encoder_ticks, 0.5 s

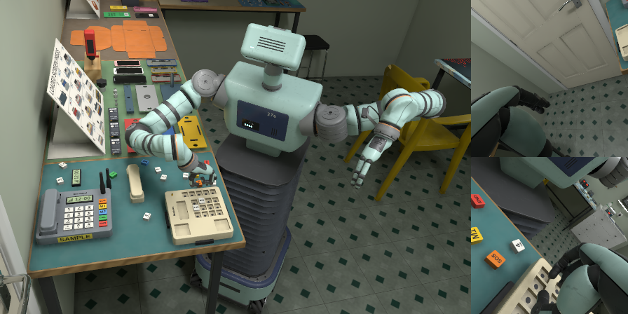R joints 64 40 -32 107 -121 125 81, 416 -83 58, 1 0 -100, -64 77 0, 11, tips 14 23 91, 15 56 91, 5 37 59. L joints 86 130 -44 125 142 -80 40, 379 361 273, 0 0 -100, -98 19 0, 81, tips 13 10 103, 18 -89 104, 3 -90 105. Torso joints 167. Base. Camera 1299 288 933, -76 -23 -61, -38 92 11
2781,2504,1689,3267,673,3468,2969,11,14,23,91,15,56,91,5,37,59,3032,3532,1546,3475,3666,1135,2506,81,13,10,103,18,-89,104,3,-90,105,167,0,0,2048

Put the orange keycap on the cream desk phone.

2693,2559,1750,3432,705,3491,3006,16,14,19,91,14,59,92,5,37,63,3030,3530,1545,3475,3662,1138,2507,81,13,10,103,18,-89,104,3,-90,105,168,0,0,2048
